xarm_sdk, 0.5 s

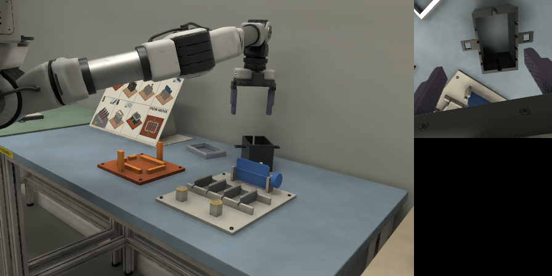R 866 -181 169, 0 1 -100, 71 -70 -1, 98. Base. Camera -67 -678 346, 79 56 -25, 58 -81 4
arm.set_servo_cartesian([865.8, -180.8, 169.0, -179.7, -0.3, 45.5])
arm.set_gripper_position(757)
base.move(0.0, 0.0, 0.0)

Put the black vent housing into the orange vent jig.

arm.set_servo_cartesian([875.8, -198.5, 124.1, -180.1, -0.2, 40.7])
arm.set_gripper_position(753)
